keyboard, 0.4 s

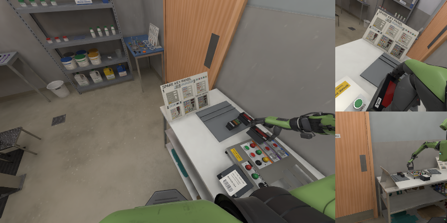R 532 561 322, -10 99 -6, -49 0 87, 90, tips 15 -5 124, 24 101 125, 6 101 125, -10 42 56. Base. Camera 747, 0 76 65, 100 0 0

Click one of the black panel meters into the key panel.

> d68 r7 s63 k2 q1 x15
